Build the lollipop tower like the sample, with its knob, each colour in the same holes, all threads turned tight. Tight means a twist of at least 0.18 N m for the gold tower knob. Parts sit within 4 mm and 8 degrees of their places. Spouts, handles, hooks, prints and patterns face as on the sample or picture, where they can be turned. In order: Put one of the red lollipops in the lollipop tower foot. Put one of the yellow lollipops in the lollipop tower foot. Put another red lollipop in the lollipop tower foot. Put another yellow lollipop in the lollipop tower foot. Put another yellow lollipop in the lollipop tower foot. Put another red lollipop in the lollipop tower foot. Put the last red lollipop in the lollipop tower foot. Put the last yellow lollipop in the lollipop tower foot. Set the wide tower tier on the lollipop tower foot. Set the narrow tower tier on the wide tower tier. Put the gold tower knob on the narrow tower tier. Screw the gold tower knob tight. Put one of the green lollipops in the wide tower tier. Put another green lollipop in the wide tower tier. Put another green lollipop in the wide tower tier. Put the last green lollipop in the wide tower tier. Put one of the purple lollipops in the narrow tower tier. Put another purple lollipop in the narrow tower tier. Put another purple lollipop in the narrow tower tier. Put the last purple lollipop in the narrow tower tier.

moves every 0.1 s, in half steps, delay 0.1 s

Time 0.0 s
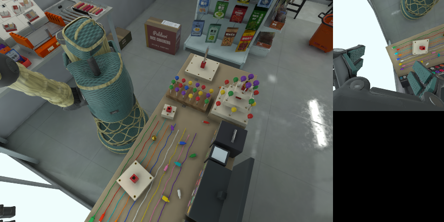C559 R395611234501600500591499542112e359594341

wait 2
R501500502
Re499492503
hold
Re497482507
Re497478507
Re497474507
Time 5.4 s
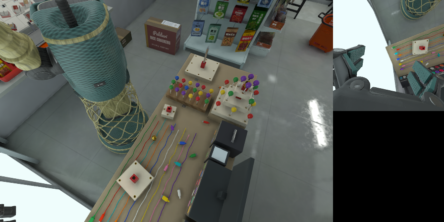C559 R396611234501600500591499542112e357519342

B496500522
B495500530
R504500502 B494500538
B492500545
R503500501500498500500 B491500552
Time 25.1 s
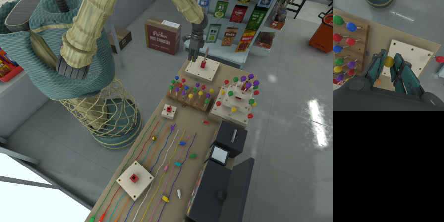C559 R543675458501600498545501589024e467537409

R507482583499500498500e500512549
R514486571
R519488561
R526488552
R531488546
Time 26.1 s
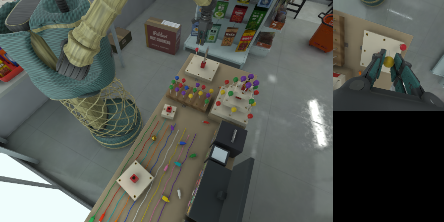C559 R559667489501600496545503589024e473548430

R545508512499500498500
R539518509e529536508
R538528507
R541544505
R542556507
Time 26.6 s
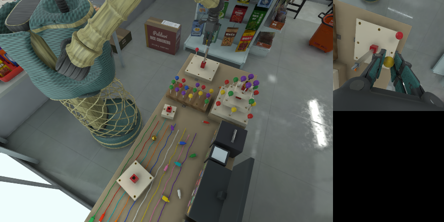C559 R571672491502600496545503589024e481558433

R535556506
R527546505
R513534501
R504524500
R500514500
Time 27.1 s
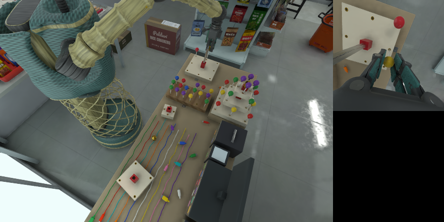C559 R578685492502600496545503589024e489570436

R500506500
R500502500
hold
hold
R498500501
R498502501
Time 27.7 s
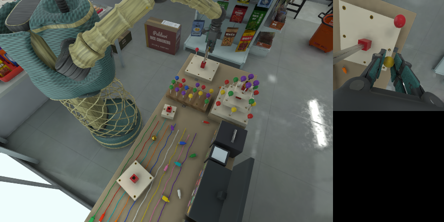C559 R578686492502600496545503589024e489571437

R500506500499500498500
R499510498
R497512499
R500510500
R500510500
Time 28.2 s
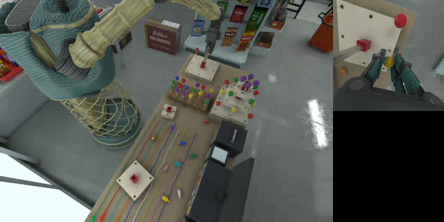C559 R578689492503600496545503589024e489572437

R500510500
R500512500
R500510500
R501510502
R501510502
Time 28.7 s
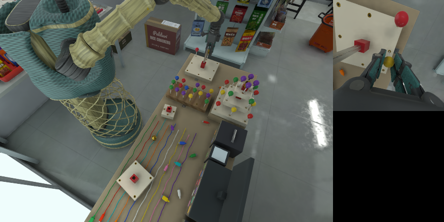C559 R578692492503600496545503589024e490574438

R500510500
R500510500
R500510500
R500510500
R500508500
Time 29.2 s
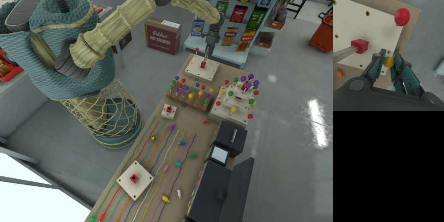C559 R579695492503600496545503589024e491575438

R500506500
hold
hold
R500500500
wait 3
R500500500500500500511
hold
hold
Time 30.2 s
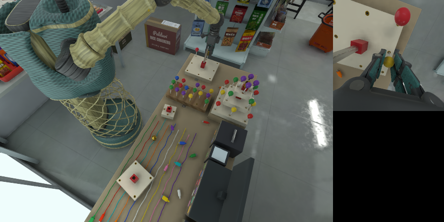C559 R579695492503600496545503589024e491576438

R500500500
R500496500
R500486500
R498470501
R491456501
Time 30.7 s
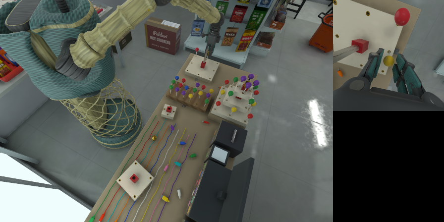C559 R579693492503600495545503589035e491575438

R484444501
R469432500
R460426499
R457430499
R461442498501500502500
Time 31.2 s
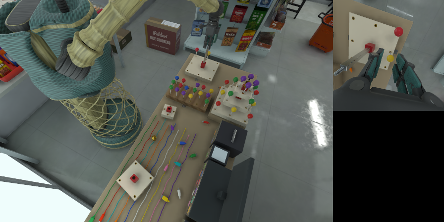C559 R572676492503600496545503589035e483563437

R466460498e475462483
R465476496e479468485
R456488494e475468490
R448498493
R441506485
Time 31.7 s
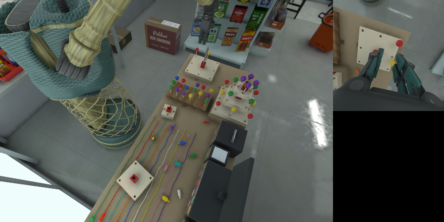C559 R561668491503600496545502590035e475552433

R438510477501500502500
R441510471
R450510465501500502500
R457510461
R464510454501500502500
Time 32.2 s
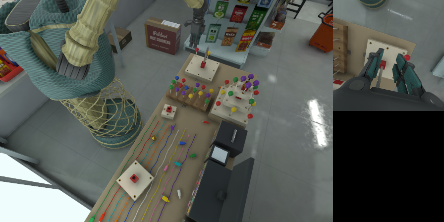C559 R545671484502600497545502589035e467542430

R469512444e493480459
R475512433
R478516419501500502500
R482518407
R487518400501500502500
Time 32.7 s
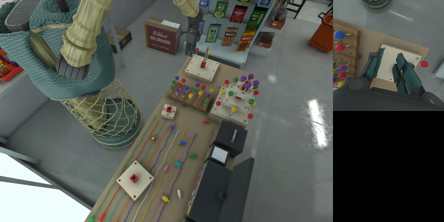C559 R538675466502600498545501589035e464536419

R487518397e501490431
R484518396501500502500
R481518399
R479516407
R477516418500500500500
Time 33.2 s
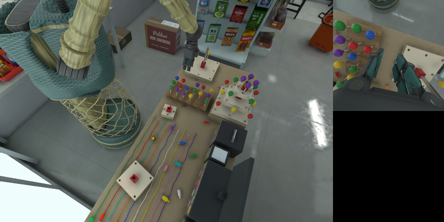C559 R533680438501600500544500590035e463533400

R474516432
R477516448
R486516474499500503500e504504481
R496514493e511506491
R500512500e508504502
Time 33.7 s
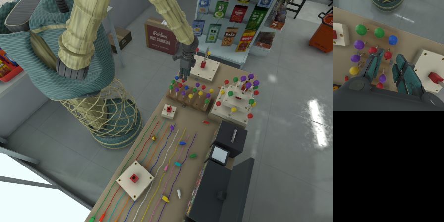C559 R528684424500600501545499590035e462532390

R498506501e503502505
R498502501e499500503
Re498500501
R500500500
hold
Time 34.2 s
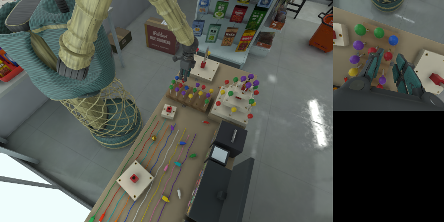C559 R528686424500600500545500590035e463533390

R498502501
R498512501499500498500
R500524500
R500532500
R500532500
R500526500
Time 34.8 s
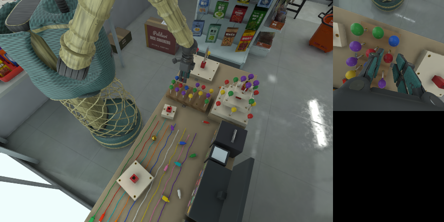C559 R528690424501600500545500590035e466535393

R498516501
R498508501
R500504500
hold
hold
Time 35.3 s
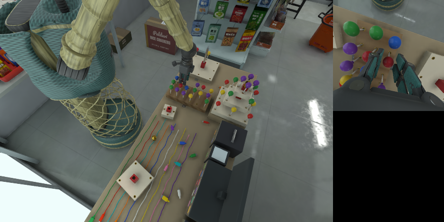C559 R528695424501600500545500589035e468537394

R498500501500500500485
hold
hold
hold
R500494500
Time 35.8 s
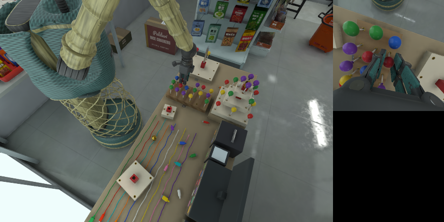C559 R528695424501600500545500590023e468537394

R500482500
R500464500
R500442500e465472475
R513438506
R550464516
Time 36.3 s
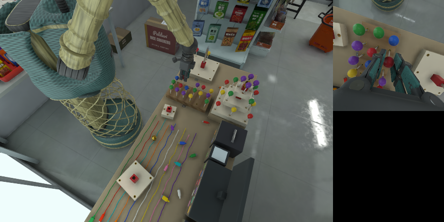C559 R528685424501600500545500590023e464533392

R584492528
R601504536
R600500539499500498500e552542526
R597496541498500497500e549544528
R594498545e547546534
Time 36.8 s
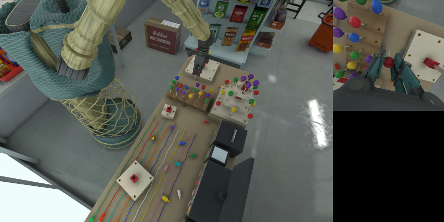C559 R551682432500600499544501590023e472540394

R591500551e545548538
R585500560498500497500e543548542
R577498563e539548547
R571498569e536550550
R570498577
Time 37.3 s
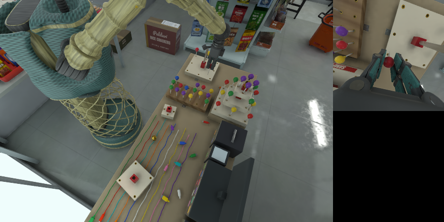C559 R575682447501600497545502589023e485554405

R567500583
R560500588498500497500
R554502589
R548502588
R542506578
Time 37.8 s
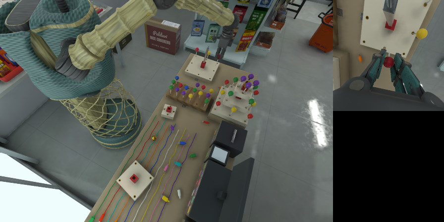C559 R592682470501600496545503589023e494570422

R532508562
R520510544
R510516520
R503518505
R499512498
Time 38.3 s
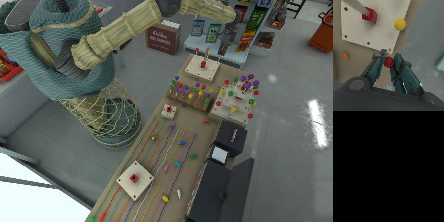C559 R598685482502600496545502589023e498584432

R499504498
R498500501
hold
R500500500
hold
hold
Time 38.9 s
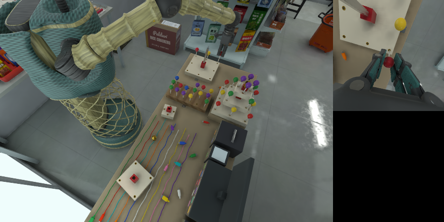C559 R598686482502600497545502589023e498585432

hold
R500502500499500498500
R498506501
R497508499497500499500
R499510498
R500510500
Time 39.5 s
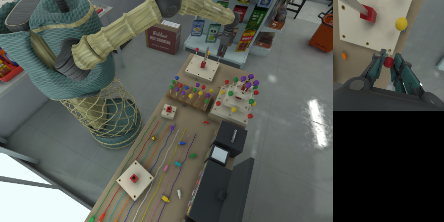C559 R598688482503600495545503589023e498585433

R500510500
R500510500
R500510500e505506492
R500510500
R499510498
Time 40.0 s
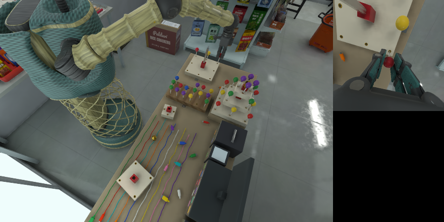C559 R598691482503600495545503589023e499586433

R500510500
R500510500
R499510498
R499510498
R499510498
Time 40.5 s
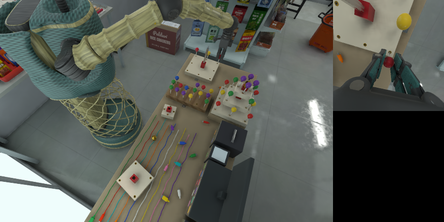C559 R598694482503600495545503589023e500588432

R500510500
R500506500
hold
hold
R500500500
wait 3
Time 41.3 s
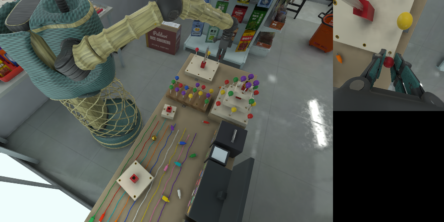C559 R598695482503600495545503589023e500589433

R500500500500500500511
hold
hold
hold
R500496500
R500488500
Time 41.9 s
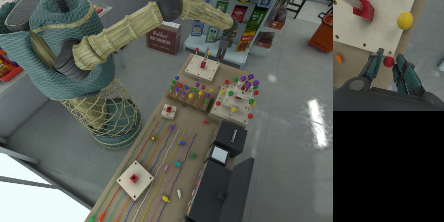C559 R598695482503600495545503589035e500589433

R499476498
R497466495
R494462490
R485464476
R479470463
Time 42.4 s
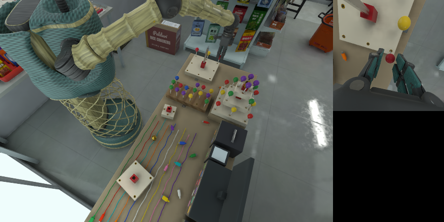C559 R598688481503600495545503589035e498584431

R476480454
R473488449
R468494438501500502500
R461496423503500501500
R455496413e479444433
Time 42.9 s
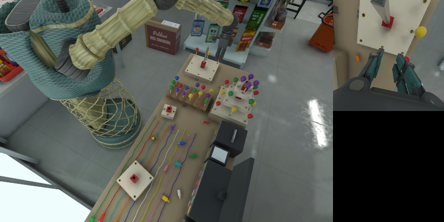C559 R591683468503600496545503589035e494571422

R451496410501500502500
R451498410
R451498410501500502500
R451498410
R451498408501500502500
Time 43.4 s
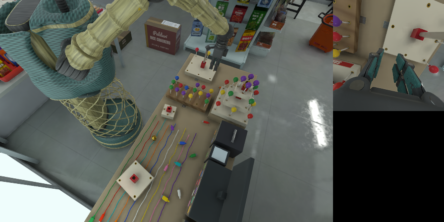C559 R577683444503600498545501590035e486556405

R452498409e475468431
R452498409499500503500
R452498409502500503500
R452500412
R453500414
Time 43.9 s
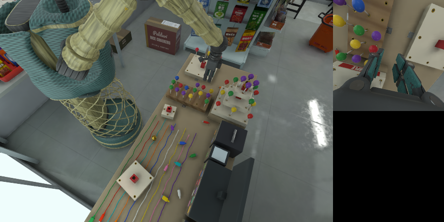C559 R564683419502600499544500590035e478547386

R457498421
R467500436
R476504454e485494462
R487512475499500503500e498502475
R496514490
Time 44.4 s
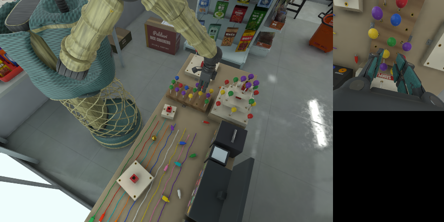C559 R554683400502600500544499590035e471542373

R499510498
R498506501
R498502501
hold
hold
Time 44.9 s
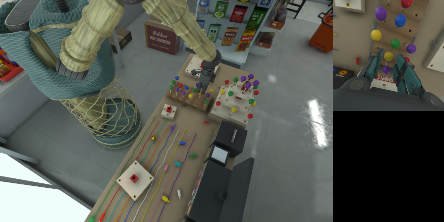C559 R553686398501600500544500590035e472543372

hold
hold
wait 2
R499508503
R499520503503500501500
R501530502
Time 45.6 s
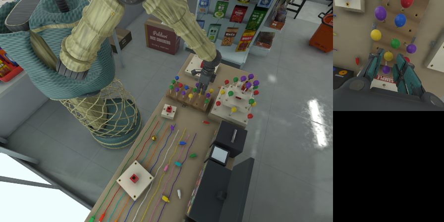C559 R553686398501600500544500590035e473543372

R500532500
R498526501
R498518501
R500510500
R500506500
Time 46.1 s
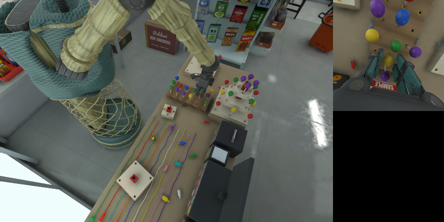C559 R553694399500600501545499590035e477547372

hold
hold
R500498500500500500486
hold
hold
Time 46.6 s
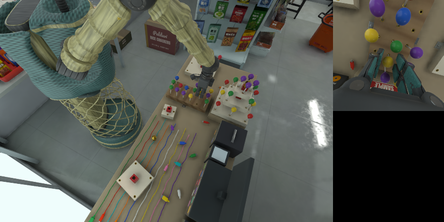C559 R553694399501600501544499590034e477547372

R499500503
R499498503
R498486501500500500496
R500470500
R500448500
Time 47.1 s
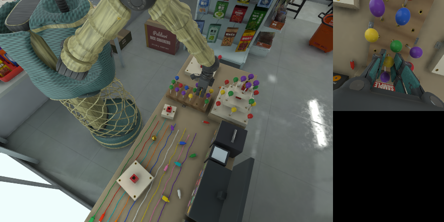C559 R553693399501600501545499590024e477547372

R499430503
R498418515e460466497
R496416528e460466504
R499426532e467472511
R499440532e476478510
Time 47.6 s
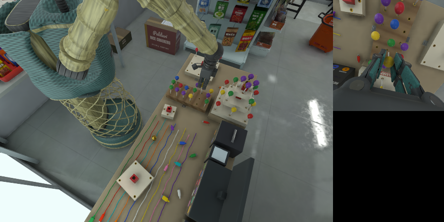C559 R553675401501600501545499590023e467538372

R500458531e486486511
R499472532e492490517
R496484543e499494524
R496492554498500501500e503498531
R496498569499500503500e508502542
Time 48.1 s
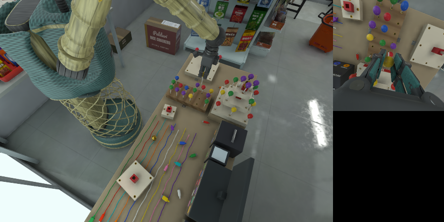C559 R552664411500600501545499590023e463534376

R494504581e511504552
R496510583e512504554
R494516584e515508554
R494524591e520514558
R495530600501500502500
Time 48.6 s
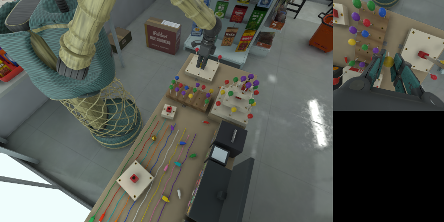C559 R551666432499600500545500590023e466535391

R494532603
R492534604501500502500
R492532604
R494532603e519530568
R493532599501500502500e518532562
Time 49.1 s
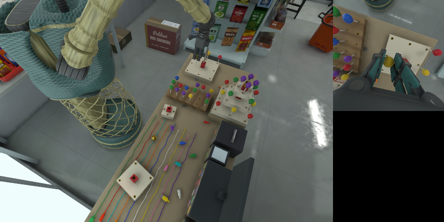C559 R550675460497600500545501590023e472541411

R493530590e516532559
R495526571e512526549
R497524552e511522536
R498522527
R498522508
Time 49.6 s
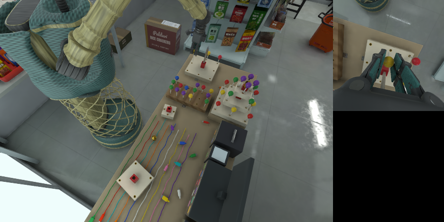C559 R549682481496600500545501589023e476549426

R500514500
R500506500
hold
R500500500
hold
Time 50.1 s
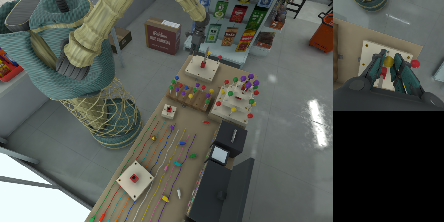C559 R548686483496600501545501589023e477551427

R500500500
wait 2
R500502500
R501504497501500502500
R501506497502500503500
R499510498
R500512500
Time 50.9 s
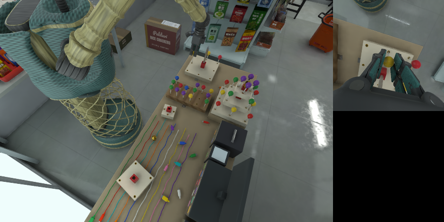C559 R549687482495600501545501590023e478552426

R498512501
R498510501
R500510500
R500510500
R499510498
